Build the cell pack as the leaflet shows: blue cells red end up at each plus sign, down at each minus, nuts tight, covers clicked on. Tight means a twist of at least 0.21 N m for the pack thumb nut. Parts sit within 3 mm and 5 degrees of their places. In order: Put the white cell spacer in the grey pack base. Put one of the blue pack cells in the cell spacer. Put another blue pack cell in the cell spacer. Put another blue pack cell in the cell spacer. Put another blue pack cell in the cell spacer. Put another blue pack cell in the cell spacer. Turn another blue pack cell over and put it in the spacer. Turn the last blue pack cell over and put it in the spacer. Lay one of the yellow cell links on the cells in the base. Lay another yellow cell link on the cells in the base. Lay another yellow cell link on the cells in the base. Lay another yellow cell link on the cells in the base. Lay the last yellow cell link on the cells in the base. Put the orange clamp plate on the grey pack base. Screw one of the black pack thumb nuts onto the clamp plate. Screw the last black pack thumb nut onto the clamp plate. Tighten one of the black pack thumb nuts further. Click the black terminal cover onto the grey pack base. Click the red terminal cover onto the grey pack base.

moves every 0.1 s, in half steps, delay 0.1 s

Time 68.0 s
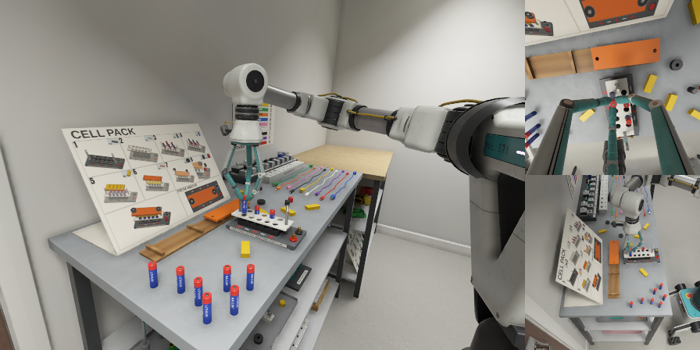C515 R491557399500600500593500537008t500491699i510506699m490506699e561499450

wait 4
R501498496
R499498496503502499500
R498500493503502497500i482491492m517491493
R498500493506502495500e486492491
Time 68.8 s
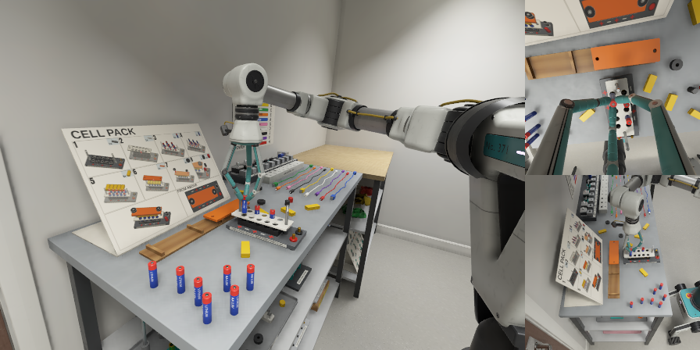C515 R491557398500600500593500536008t500491699i510506699m491506699e560499450

R498502493
R499506496
R501510496
R501510498
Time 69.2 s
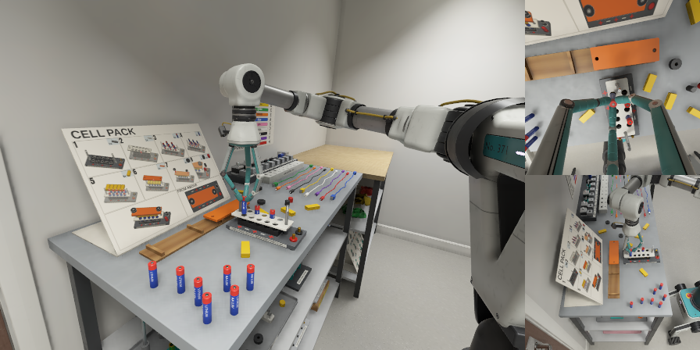C515 R490558398502600502593497536008t500491699i510506699m490506699e559499449

R503512499
R501510498
R501512498
R501512498
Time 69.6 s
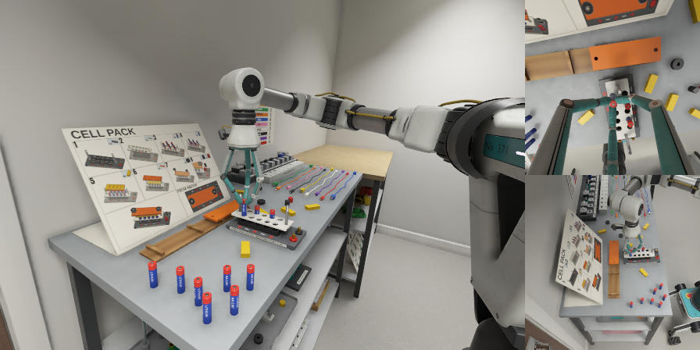C515 R491561398502600502593497536008t500491699i510506699m490506699e559500449

R501512496
R503512497
R503510497
R501510498
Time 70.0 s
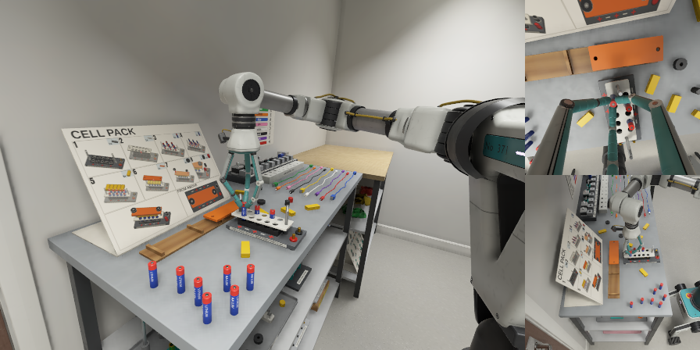C515 R490563398502600502593497536008t500491699i510506699m490506699e559500449

R501510498
R501512498
R501510496
hold
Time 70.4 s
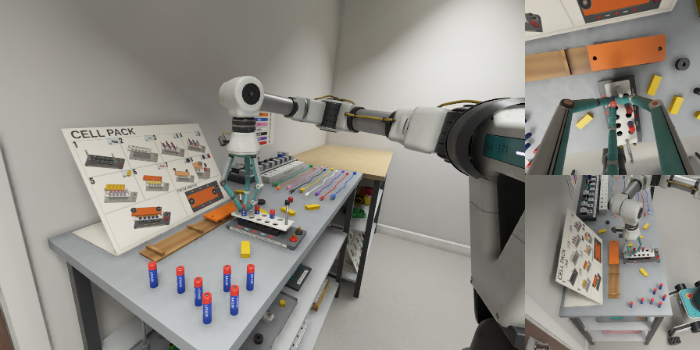C515 R490565398502600502593497536008t500491699i510506699m490506699e559502450

hold
hold
hold
Rt500505499i490496497m509496497
Rt500499500i500500501m500500501
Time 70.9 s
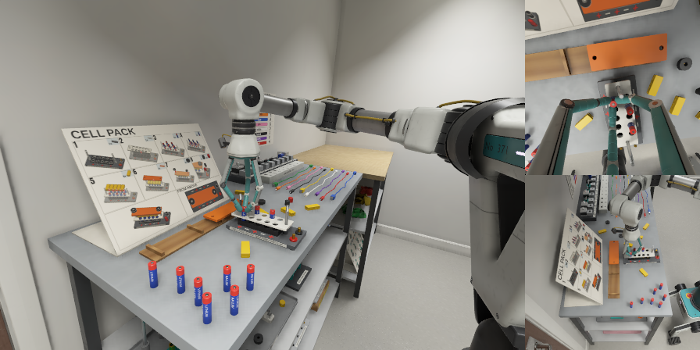C515 R490566398502600502593497536009t500491699i510506699m490506699e559502450

Ri501500500m499500500
Rt500499499i501501499m499501499
Rt500498500i501501499m499501499
Rt500498500i502501500m498501500
